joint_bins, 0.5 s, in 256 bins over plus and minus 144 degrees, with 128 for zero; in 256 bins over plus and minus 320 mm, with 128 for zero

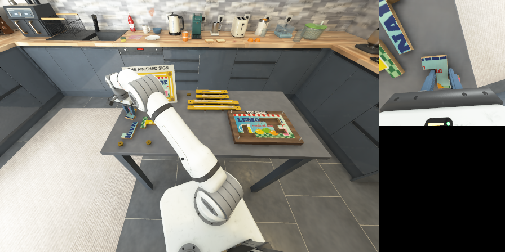R joints -26 53 60 0 68 -118, 685 310 20, 0 0 -100, 58 81 0, 33. Torso joints 448. Base. Head -18 50. Camera -3 126 595, 61 -20 -77, -31 -95 0

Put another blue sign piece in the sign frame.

128 127 128 128 129 128 0 128 128 128 128 128 128
